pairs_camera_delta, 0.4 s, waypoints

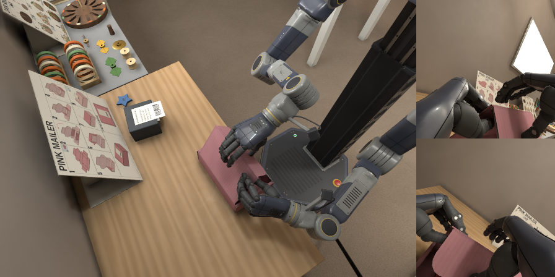R 91 54 704, -27 63 73, -81 26 -52, 73, tips 15 0 124, 21 88 125, 4 88 125, -12 88 122, -27 89 109. L 102 110 690, -54 -62 57, 79 -14 60, 1, tips 13 -30 124, 20 -46 124, 4 -46 124, -13 -47 121, -28 -49 109. Base. Camera 832, -5 -48 -87

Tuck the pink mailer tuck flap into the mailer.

R: position x=+3 y=+3 z=+10 rotation rx=+0.1 ry=-1.0 rz=-0.6 grip=-18 thumb thumb_x=+1 thumb_y=+8 thumb_z=+0 middle middle_x=+0 middle_y=+1 middle_z=+0 ring ring_x=+0 ring_y=+0 ring_z=+0 little little_x=+0 little_y=+1 little_z=+0 | L: position x=+7 y=+1 z=+5 rotation rx=-2.4 ry=-2.7 rz=+1.5 grip=-1 thumb thumb_x=-3 thumb_y=-32 thumb_z=-13 index index_x=-1 index_y=+9 index_z=-4 middle middle_x=+2 middle_y=+16 middle_z=-12 ring ring_x=+2 ring_y=+4 ring_z=-1 little little_x=+0 little_y=+0 little_z=+0 | base forward=+0 left=+0 turn_left=+0.0
